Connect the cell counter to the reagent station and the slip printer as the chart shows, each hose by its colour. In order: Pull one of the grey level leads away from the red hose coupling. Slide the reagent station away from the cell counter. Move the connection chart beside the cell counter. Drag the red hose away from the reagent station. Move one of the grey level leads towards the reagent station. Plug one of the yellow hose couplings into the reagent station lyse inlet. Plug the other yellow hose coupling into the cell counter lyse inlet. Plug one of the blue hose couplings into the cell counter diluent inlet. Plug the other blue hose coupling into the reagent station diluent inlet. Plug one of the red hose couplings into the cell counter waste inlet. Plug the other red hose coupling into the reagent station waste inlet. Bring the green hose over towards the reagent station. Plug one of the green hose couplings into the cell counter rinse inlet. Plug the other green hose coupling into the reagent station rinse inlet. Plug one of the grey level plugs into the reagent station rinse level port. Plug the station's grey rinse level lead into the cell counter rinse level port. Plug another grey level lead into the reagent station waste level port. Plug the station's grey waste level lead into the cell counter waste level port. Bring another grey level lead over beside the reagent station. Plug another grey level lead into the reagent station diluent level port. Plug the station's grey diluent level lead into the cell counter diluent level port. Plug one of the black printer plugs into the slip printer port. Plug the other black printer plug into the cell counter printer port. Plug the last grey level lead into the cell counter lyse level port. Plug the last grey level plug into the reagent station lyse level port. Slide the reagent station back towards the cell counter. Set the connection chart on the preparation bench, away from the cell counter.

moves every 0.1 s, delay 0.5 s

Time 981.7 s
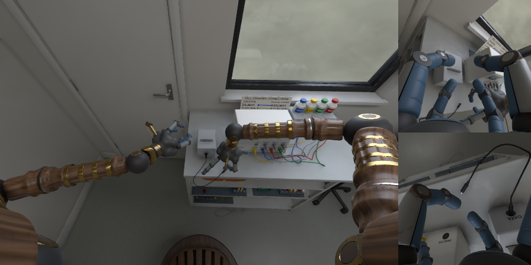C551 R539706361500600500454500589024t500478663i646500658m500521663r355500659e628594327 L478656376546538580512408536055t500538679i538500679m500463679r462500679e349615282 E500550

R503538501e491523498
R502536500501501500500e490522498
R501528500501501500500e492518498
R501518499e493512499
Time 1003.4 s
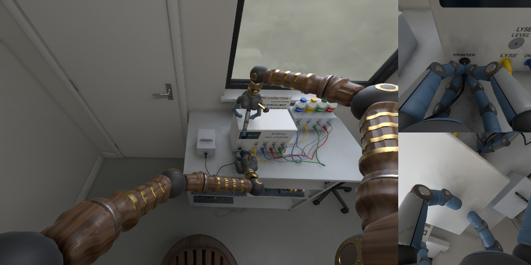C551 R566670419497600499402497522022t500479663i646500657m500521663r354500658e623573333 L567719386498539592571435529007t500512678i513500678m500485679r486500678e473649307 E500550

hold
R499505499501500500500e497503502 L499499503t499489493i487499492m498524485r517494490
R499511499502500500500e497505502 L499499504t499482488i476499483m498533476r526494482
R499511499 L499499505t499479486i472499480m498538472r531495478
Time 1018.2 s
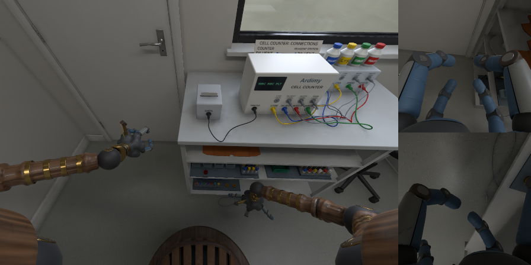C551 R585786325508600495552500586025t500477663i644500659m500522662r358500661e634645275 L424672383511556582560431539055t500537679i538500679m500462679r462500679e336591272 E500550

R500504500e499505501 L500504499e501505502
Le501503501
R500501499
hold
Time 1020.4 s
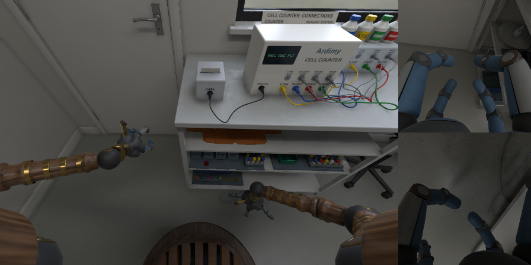C551 R585786325508600495552500586025t500477663i644500659m500522662r358500661e634646275 L424673383511556582560431539055t500537679i538500679m500462679r462500679e336592272 E500550

hold
R501512505499500499500
R502523509498500498500
R502527510498500497500
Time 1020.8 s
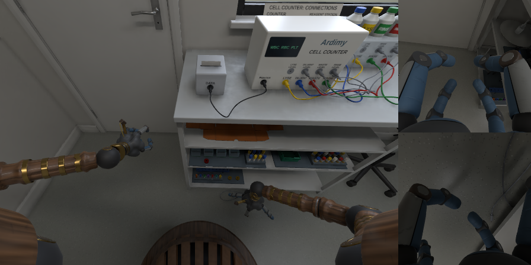C551 R585784325508600496552500586025t500477663i644500659m500522662r358500661e635644275 L424670383512556582560431539055t500537679i538500679m500462679r462500679e336589273 E500550

R502526511498500497500
R501527510499500497500
R502526510499500497500e470513515
R501524506e473511512
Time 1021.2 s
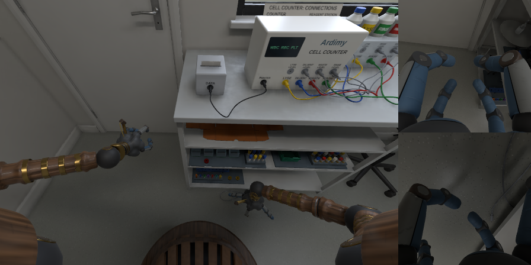C551 R586788326509599494552500586025t500477663i644500659m500522662r358500661e631647277 L423671383511556582560431539055t500537679i538500679m500462679r462500679e336589273 E500550

R500522503e477511507
R500518501
R500512501
R500508500
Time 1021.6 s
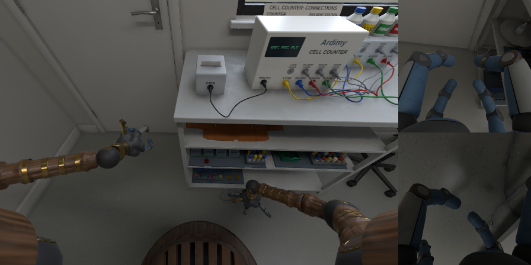C551 R587800330513599491552501585025t500477663i644500659m500522662r358500661e618654283 L424671383511556582560431539055t500537679i538500679m500462679r462500679e336589273 E500550

R500507499
R499506499i502500498
R499504499i499500501
hold
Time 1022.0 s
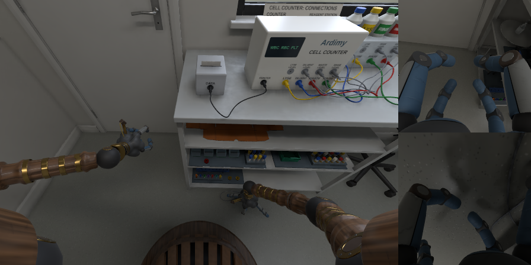C551 R587809332514598490552501585025t500477663i645500659m500522662r358500661e611657285 L424671383511556582560431539055t500537679i538500679m500462679r462500679e336589273 E500550

hold
R499501495i499500500
R498500490
R498500484i498499501e498505492
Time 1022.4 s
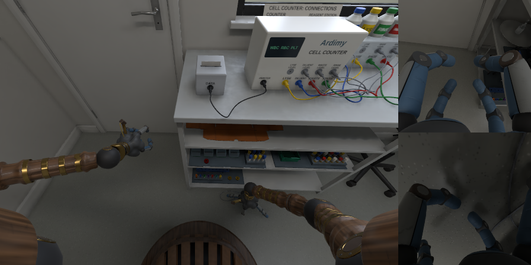C551 R587811332511599492552501586025t500477663i646500658m500522662r358500661e611658284 L424671383511556582560431539055t500537679i538500679m500462679r462500679e336589273 E500550

R499501478i496498502e499507483
R498501476i496497503e500506483
R498501475i496497502e502503488
R499502475i496496502
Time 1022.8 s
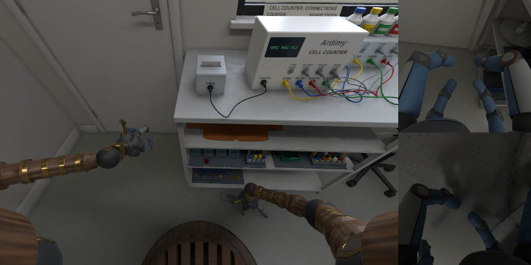C551 R587811331511599493552500585025t500477663i646502657m500522662r358500661e612658282 L424671383512556582560431539055t500537679i538500679m500462679r462500679e336589273 E500550

R499502476i502496496
R499502476i503496495
R499499477i503496494
R500487488i499497499
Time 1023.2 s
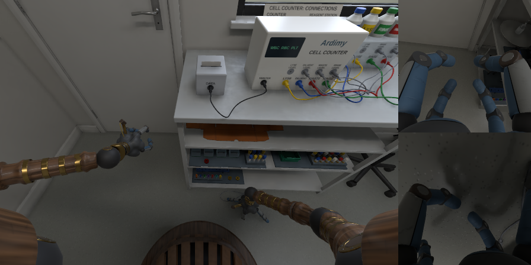C551 R586811323512599492553500585025t500477663i644502659m500522662r358500661e615660274 L424671383512556582560431539055t500537679i538500679m500462679r462500679e336590273 E500550

R499476501i500498498
R492477509499496500500i504501495
R483484510500492502500i503502497e504494513
R476487513500489503500i503502498
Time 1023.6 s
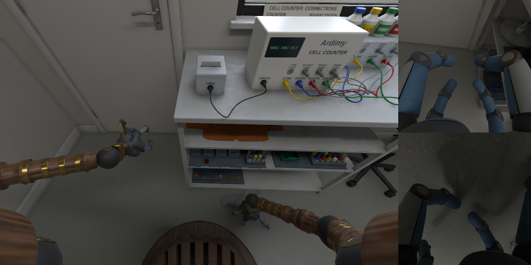C551 R586811313512599492553500585025t500477663i646500658m500522662r358500661e619659268 L424671383512556582560431539055t500537679i538500679m500462679r462500679e336590273 E500550

R470488515500488505500
R466490517501487506500i505501496
R466493517502487505500
R465496517502487505500
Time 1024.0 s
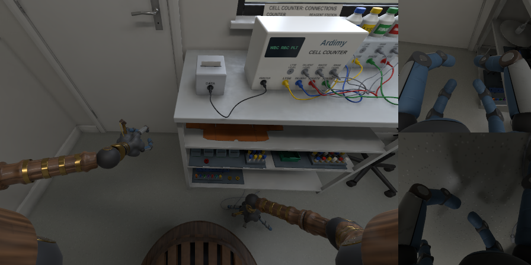C551 R583803313513599492549501587025t500477663i642498661m500522662r358500661e623656270 L424671383511556582560431539055t500537679i538500679m500462679r462500679e336590273 E500550

R465498517503488505500i501500499e486501518
R470498516503489505500i502500498
R476498512502491504500
R486498507501495502500
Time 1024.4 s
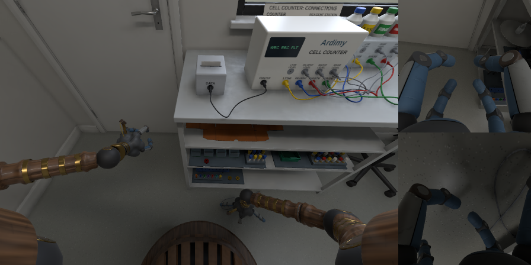C551 R570798320507600495531503595025t500477663i645500659m500522662r358500661e621655277 L424671383511556582560431539055t500537679i538500679m500462679r462500679e336589273 E500550

R495499502501498501500
Ri503500497
hold
R501502500
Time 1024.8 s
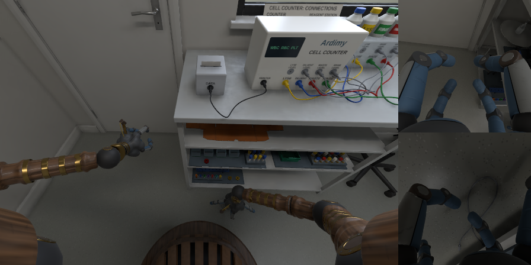C551 R556797327501600499514501599025t500477663i644500659m500522662r358500661e615656284 L424671383511556582560431539055t500537679i538500679m500462679r462500679e336590273 E500550

R499512499500496500500
R497522498500493500500
R497527498501491500500
R497527498501491500500
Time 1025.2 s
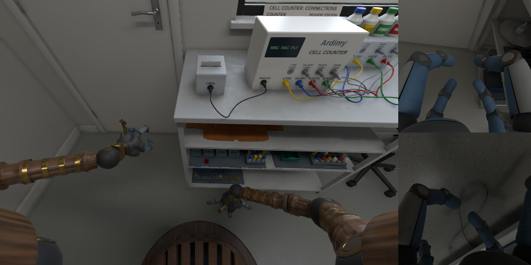C551 R553797328500600500511500599025t500477663i644500660m500522662r358500661e615656284 L424671383511556582560431539055t500537679i538500679m500462679r462500679e336589273 E500550

R499524499
R499519500
R500514500
R500510500
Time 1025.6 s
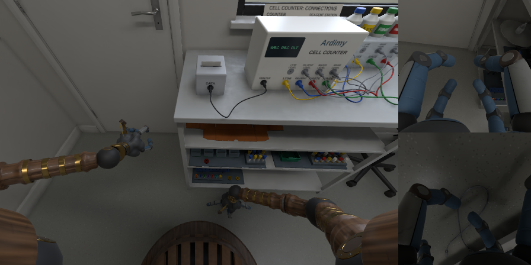C551 R552804328500600499504501600025t500477663i644500660m500522662r358500661e608659285 L424671383511556582560431539055t500537679i538500679m500462679r462500679e336589273 E500550

R501505500m500501501
Rr497500498
Rt500502499i501500499m500496498r497500497
Rt500507496i498500502m500489493r501500500
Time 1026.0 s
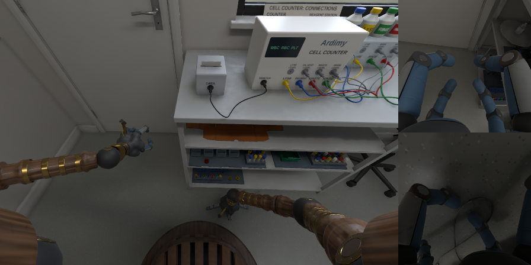C551 R552814328500600500497500600025t500477663i644500660m500522662r358500661e600662286 L424671383511556582560431539055t500537679i538500679m500462679r462500679e336589273 E500550

Rt500511493i494500505m500483488r506500505
Rt500508496i491500507m500488492r508500506
Rt500504499i490500508m500494498
Rt500501502i491500507m500499503
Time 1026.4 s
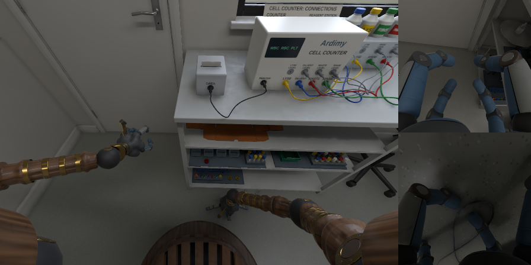C551 R552815328500600500498500600025t500477661i644500660m500522661r357500660e600662286 L424671383512556582560431539055t500537679i538500679m500462679r462500679e336590273 E500550

hold
R500502499t500502501m500499502
Ri492500506m500498501
Rt500502500
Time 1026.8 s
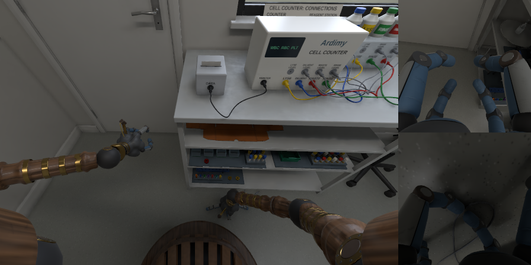C551 R552815328500600500498500600001t500487655i643500661m500507651r357500660e599663286 L424671383512556582560431539055t500537679i538500679m500462679r462500679e336590273 E500550

Rt500502500m500498500
Rt500503500
Rm500498499
Rr508500506
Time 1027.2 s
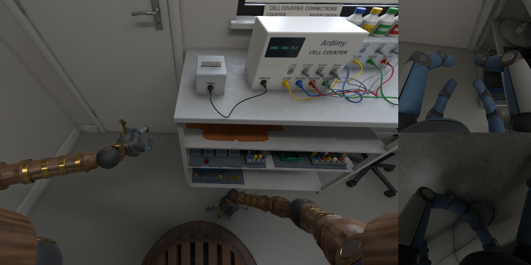C551 R552815328500600500498500600000t500489657i642500661m500506656r357500660e599663286 L424671383512556582560431539055t500537679i538500679m500462679r462500679e336590273 E500550

Rm500497499
R500500500
Rt500503500i492500506
Ri492500506m500497498r508500506
Rt500503499m500496498
Rt500504499i492500506
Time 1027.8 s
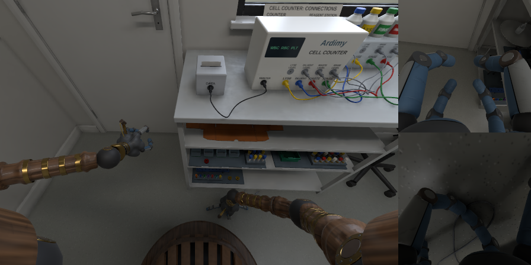C551 R552815328500600500498500600000t500490658i642500661m500506656r358500660e600663285 L424671383512556582560431539055t500537679i538500679m500462679r462500679e336590273 E500550

Rr508500506
Rm500495497
R500501500t500504498i492500506
R500498500r508500506
R500495499i492500506
R501493499t500504497i492500506m500494496r508500506
R501491500i492500505r508500505
R500490501i492500505r508500505
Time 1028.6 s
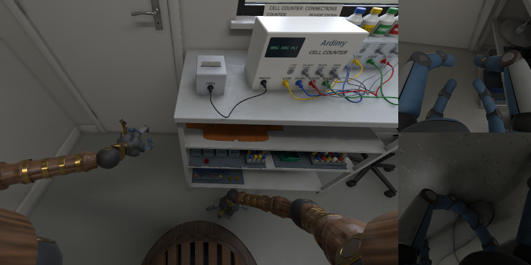C551 R552815328500600500498500600000t500491660i639500663m500506658r361500663e600662285 L424671383512556582560431539055t500537679i538500679m500462679r462500679e336590273 E500550

R500492500r508500505
R500496499t500501503i518500486m500501505r482500487
Ri520500485
Rt500502502
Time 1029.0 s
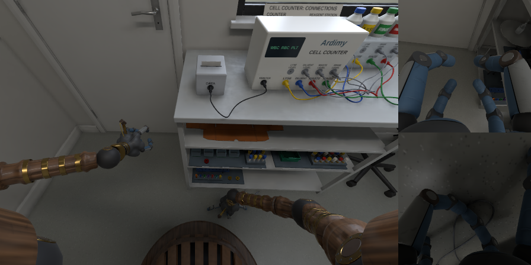C551 R552812327500600500498500600000t500491660i631500669m500506658r368500669e603661285 L424671383512556582560431539055t500537679i538500679m500462679r462500679e336589273 E500550

Rt500501498i506500495m500499499r495500495
Rt500503497i496500503m500497497r502500501
Ri493500506r504500504
R499500501i492500506r502500502
